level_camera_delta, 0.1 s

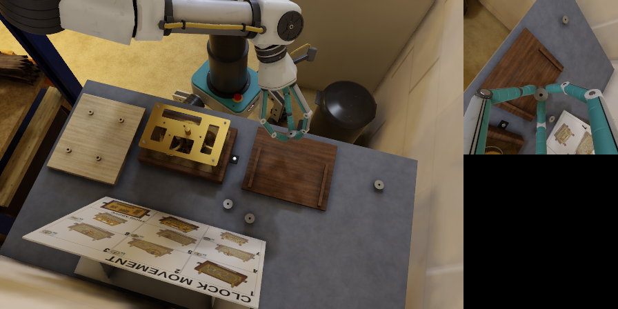R 136 747 359, 28 86 -42, -16 -38 -91, 18, tips 0 -15 199, 14 8 199, -13 9 199. Base. Camera 872, 0 93 38, 100 0 0

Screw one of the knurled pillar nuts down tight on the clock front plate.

R457501514497451531485t500511496i485491494m516491494 B500500500
